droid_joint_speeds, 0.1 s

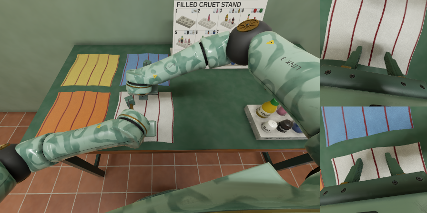R joints 93 13 -115 90 -151 82 -97, 560 -61 834, 49 -12 -86, -24 -97 0, 56. L joints 57 16 -84 118 68 -120 118, 387 -12 838, 41 -11 -91, -25 -97 1, 56. Torso joints 303. Base. Head -15 56. Camera 149 -18 1327, 54 -14 -83, -26 -97 0

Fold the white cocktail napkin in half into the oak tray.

[-0.04, -0.01, -0.01, -0.04, -0.02, -0.03, 0.02, 0.49, -0.03, 0.01, -0.02, -0.04, -0.08, 0.07, -0.05, 0.49, 0.000, 0.000, 0.000, 0.00, 0.00, 0.00]
